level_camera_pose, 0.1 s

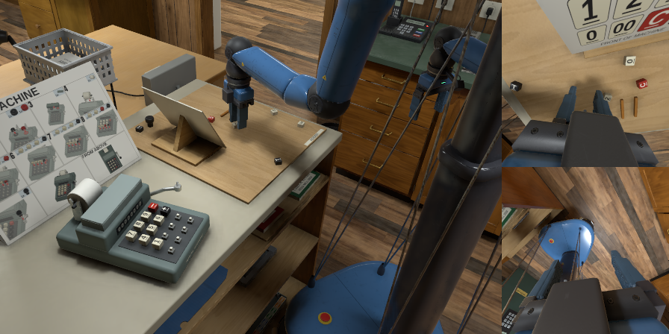R 551 691 1170, 0 100 0, 88 0 47, 94. L -20 722 1140, 0 100 0, -52 0 85, 34. Base. Camera 1636, 2 62 79, 100 -3 0
R638673543500600500588500547094 L495680535500600500448500585034 B500500500

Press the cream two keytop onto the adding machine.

L494684547500600500451500587034
